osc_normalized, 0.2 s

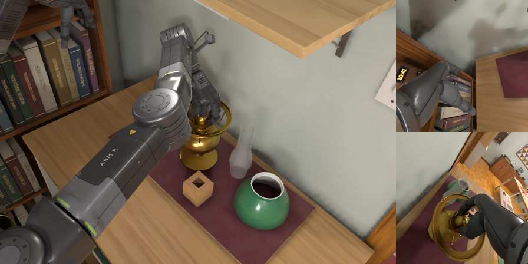R 616 -288 187, 1 -1 -100, -43 -90 1, 26, tips 0 24 122, 23 61 124, 8 69 125, -10 43 56, -22 42 51. L 598 84 351, 0 0 -100, -100 0 0, 96, tips 15 12 123, 21 -106 124, 4 -106 125, -13 -107 122, -28 -104 102. Base. Camera -61 -502 850, 66 22 -72, 38 -92 5

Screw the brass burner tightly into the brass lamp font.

[0.007, -0.006, -0.001, 0.001, 0.007, -0.128, 0.77, 0.000, 0.000, 0.000, 0.000, 0.000, 0.000, 0.000, 0.000, 0.000, 0.000, 0.000, 0.000, 0.000, 0.000, 0.000, 0.000, 0.000, 0.000, 0.000, 0.000, 0.000, -1.00, 0.000, 0.000, 0.000, 0.000, 0.000, 0.000, 0.000, 0.000, 0.000, 0.000, 0.000, 0.000, 0.000, 0.000, 0.000, 0.000, 0.000, 0.000]
